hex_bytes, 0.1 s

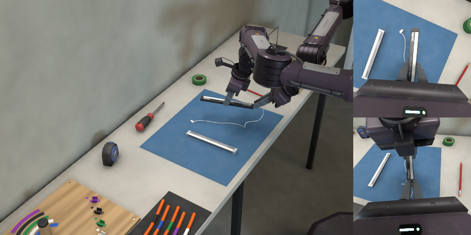R 254 946 1305, -72 65 23, 31 0 95, 7. L 148 948 1335, -31 94 11, 31 -1 95, 21. Camera 1038, -3 61 79, 100 4 0

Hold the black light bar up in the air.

7FD800800804839806FFF800800800800800800FF6
